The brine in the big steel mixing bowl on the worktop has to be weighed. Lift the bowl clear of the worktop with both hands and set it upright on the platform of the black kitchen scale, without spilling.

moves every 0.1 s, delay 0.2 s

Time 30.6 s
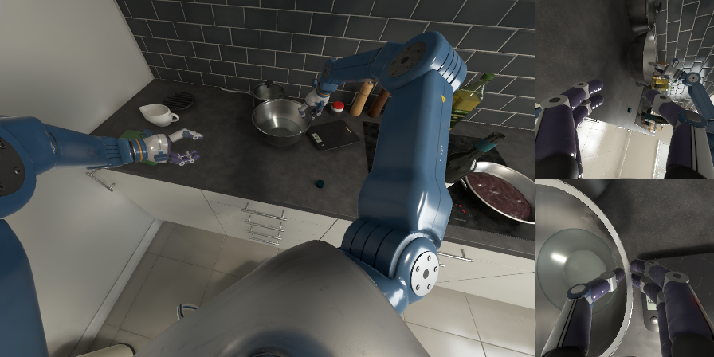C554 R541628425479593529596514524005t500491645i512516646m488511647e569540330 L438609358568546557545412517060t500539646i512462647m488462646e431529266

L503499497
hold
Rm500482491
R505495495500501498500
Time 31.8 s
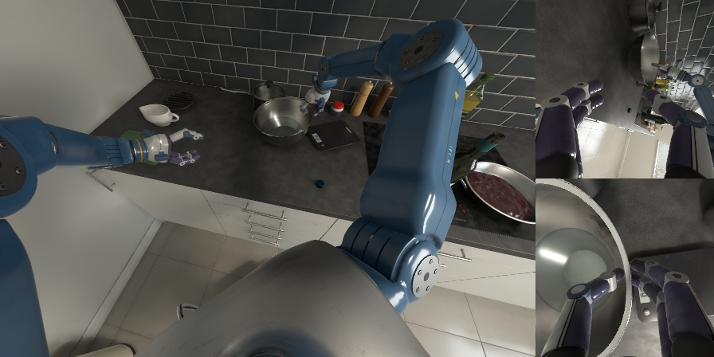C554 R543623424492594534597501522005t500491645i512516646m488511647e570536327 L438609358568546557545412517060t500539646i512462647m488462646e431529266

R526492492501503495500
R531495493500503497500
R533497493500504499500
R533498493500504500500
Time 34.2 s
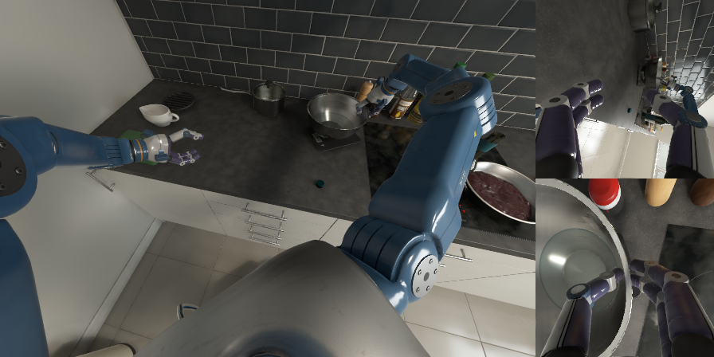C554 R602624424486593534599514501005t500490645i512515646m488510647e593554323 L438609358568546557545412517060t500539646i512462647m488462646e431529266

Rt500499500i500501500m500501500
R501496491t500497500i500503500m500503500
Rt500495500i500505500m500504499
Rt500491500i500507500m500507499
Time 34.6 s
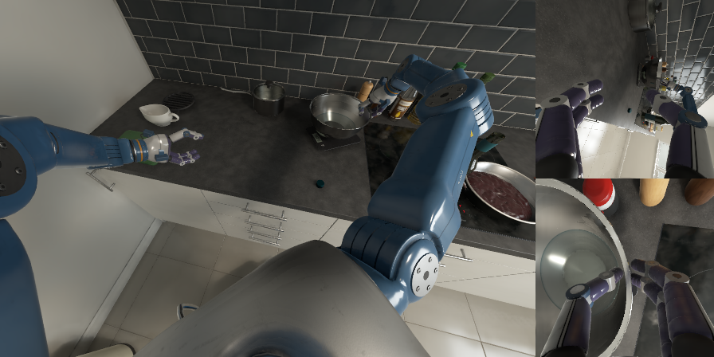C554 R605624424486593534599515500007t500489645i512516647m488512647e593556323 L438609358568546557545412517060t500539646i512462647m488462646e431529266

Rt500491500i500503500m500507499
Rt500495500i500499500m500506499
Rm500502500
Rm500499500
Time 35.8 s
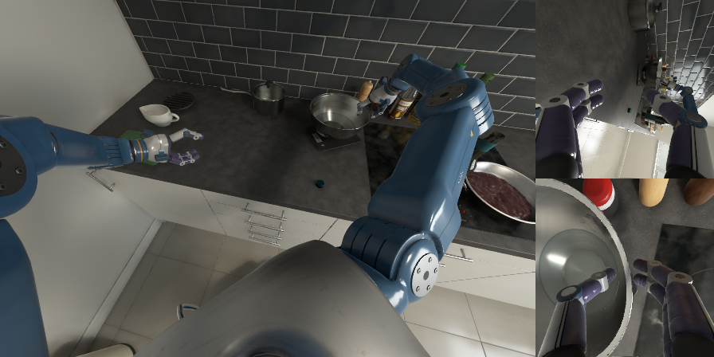C554 R605624424486593534599515500023t500479645i512519646m488520646e593555324 L438609358568546557545412517060t500539646i512462647m488462646e431529266

hold
R500497491
R500495491t500488500i500513500m500512500
R501492489t500482500i500519500m500518500
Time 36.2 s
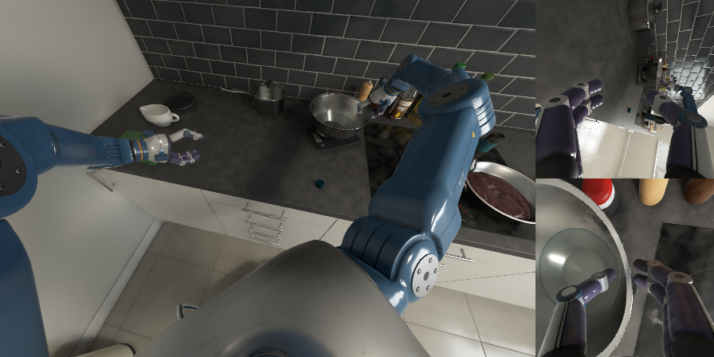C554 R605624423486593534599515500023t500479645i512519646m488520646e593555323 L438609358568546557545412517060t500539646i512462647m488462646e431529266

R503489486
R505485484t500491500i500509500m500510500
R507482483
R509478483
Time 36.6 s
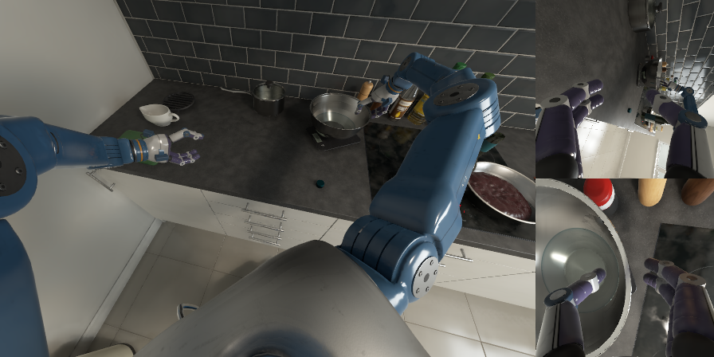C554 R606622422487593534599514500055t500463645i512536647m488535646e595555322 L438609358568546557545412517060t500539646i512462647m488462646e431529266

R511476485
R513477488499500500500
R511481491
R507486493
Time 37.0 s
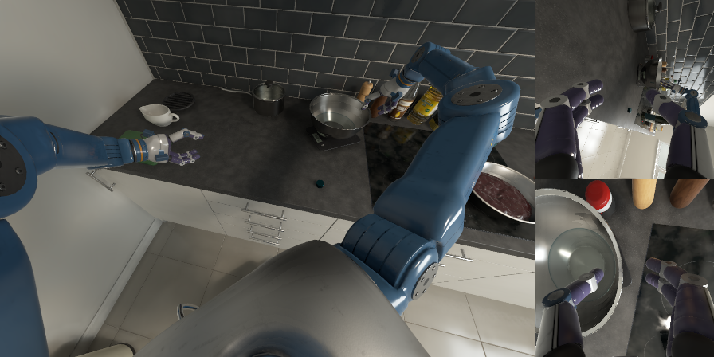C554 R609615420486593534599515499059t500461645i512537647m488538647e598553319 L438609358568546557545412517060t500539646i512462647m488462646e431529266

R503492493
R500496492
hold
hold
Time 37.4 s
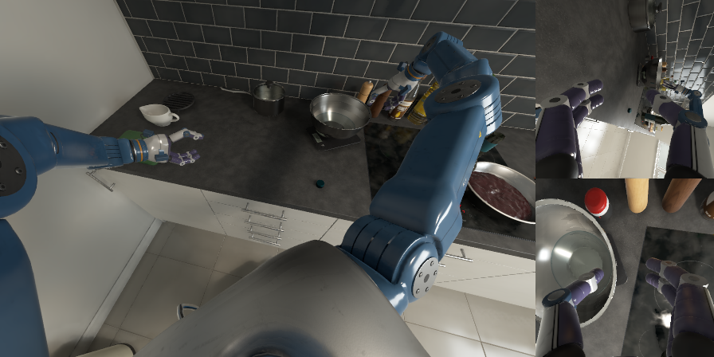C554 R613609420486593533599515500059t500461645i512537647m488538647e594553322 L438609358568546557545412517060t500539646i512462647m488462646e431529266

hold
R503497489500501499500
R508496488500502498500
R515495485501503497500
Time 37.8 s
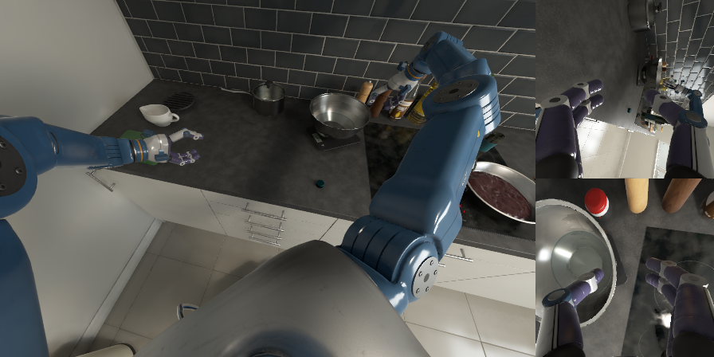C554 R613609420486593533599515500059t500461645i512537647m488538647e593553322 L438609358568546557545412517060t500539646i512462647m488462646e431529266

R522493482501504495500
R529491480500506493500
R534491479500507493500
R530491480500506493500
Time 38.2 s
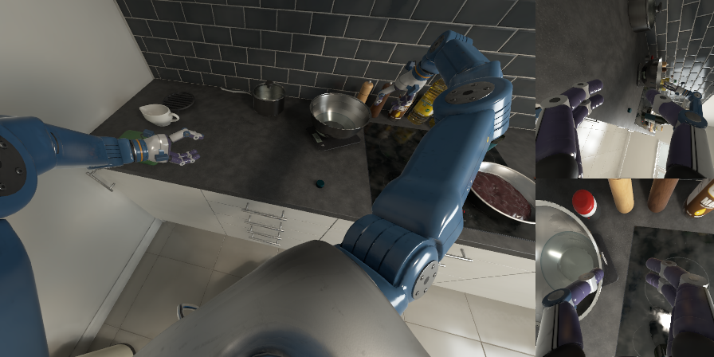C554 R621607417493594534599509495059t500461645i512537647m488538647e596553320 L438609358568546557545412517060t500539646i512462647m488462646e431529266

R526493482500505494500
R518494485500504495500
R511496487
R504497489500501498500
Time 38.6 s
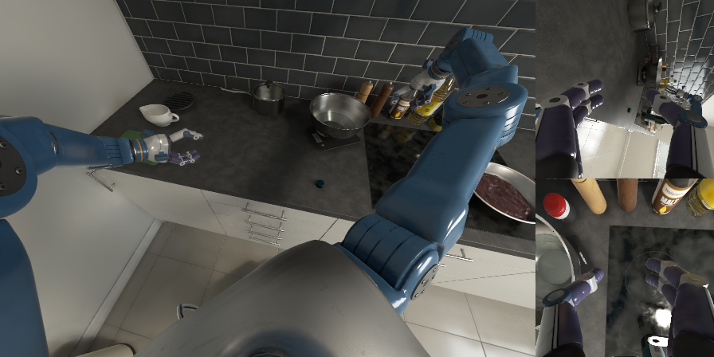C554 R634605413503594534599501487059t500461645i512537647m488538647e600554317 L438609358568546557545412517060t500539646i512462647m488462646e431529266

hold
hold
hold
hold
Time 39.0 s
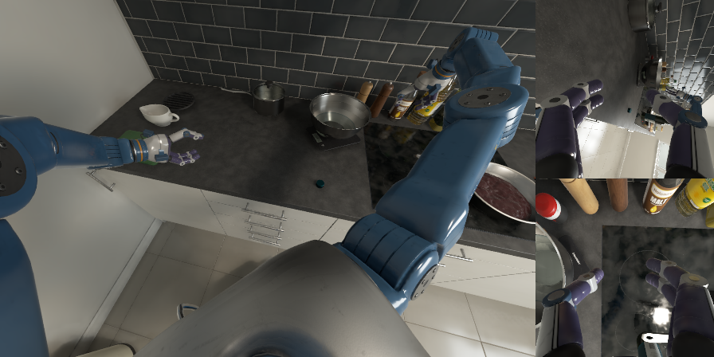C554 R637604412506594533599499486059t500461645i512537647m488538647e600554317 L438609358568546557545412517060t500539646i512462647m488462646e431529266

hold
R497498492
hold
hold
R497499491
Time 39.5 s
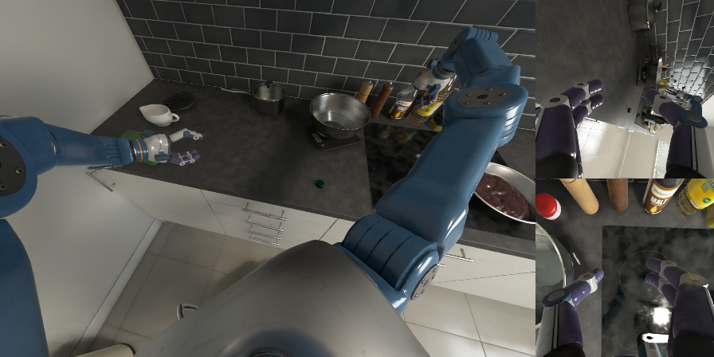C554 R637604412506594533599499486059t500461645i512537647m488538647e600554317 L438609358568546557545412517060t500539646i512462647m488462646e431529266

hold
hold
hold
hold
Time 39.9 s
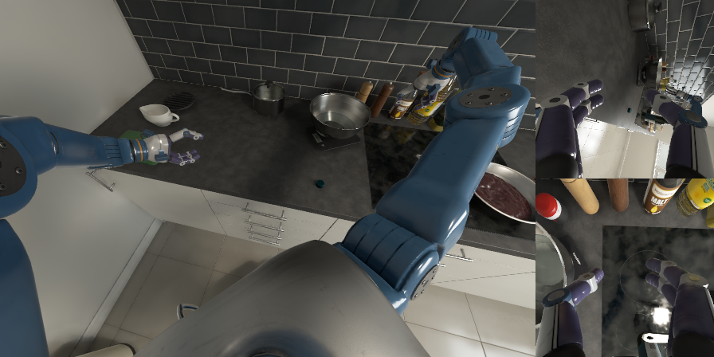C554 R636604412506594533599499486059t500461645i512537647m488538647e600554317 L438609358568546557545412517060t500539646i512462647m488462646e431529266

hold
hold
hold
hold
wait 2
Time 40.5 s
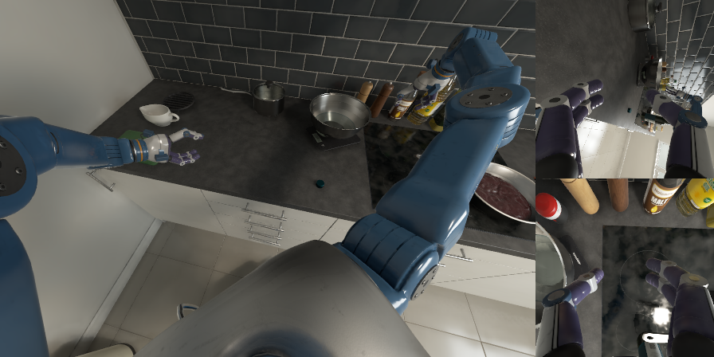C554 R636604412506594533599499486059t500461645i512537647m488538647e600554317 L438609358568546557545412517060t500539646i512462647m488462646e431529266

hold
hold
hold
hold
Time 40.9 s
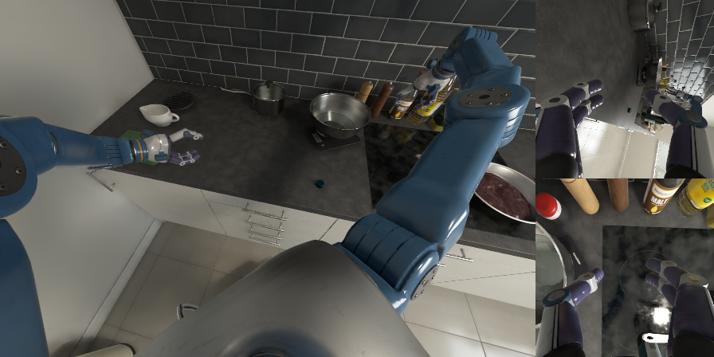C554 R636604412506594533599499486059t500461645i512537647m488538647e600554317 L438609358568546557545412517060t500539646i512462647m488462646e431529266

done
